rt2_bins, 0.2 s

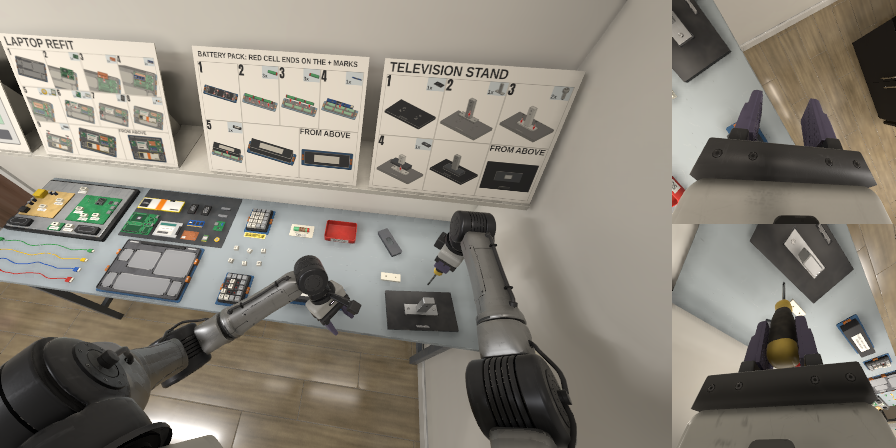R 653 19 253, 0 -1 -100, -100 0 0, 29. L 360 155 182, -5 -57 -82, -100 9 0, 50. Base. Head 40 56. Camera 215 46 912, 43 36 -83, 64 -77 0

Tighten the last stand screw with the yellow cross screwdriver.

0 127 120 126 129 129 197 254 128 128 128 128 128 128 121 128 128 128 128 128
